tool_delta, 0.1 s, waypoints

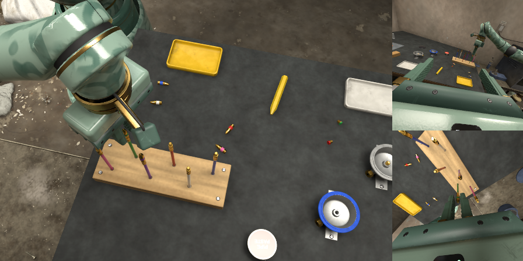R -108 489 212, 0 100 0, -59 0 -81, 14. L 149 387 623, -19 10 -98, -98 -6 19, 110. Camera 627, 0 92 40, 100 0 0

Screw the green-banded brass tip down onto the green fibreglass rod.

R500501501500500475500 L501501500
